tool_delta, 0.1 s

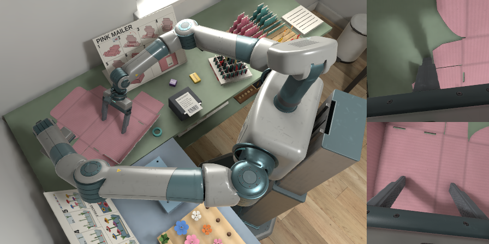R -293 1166 611, -24 90 -35, -83 0 56, 109. L -464 1164 448, 1 100 0, 56 -1 83, 0. Base. Camera 1185, 3 88 47, 100 -3 0

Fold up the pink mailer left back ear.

R494500513500499500501 L501501510500500500500 B500500500
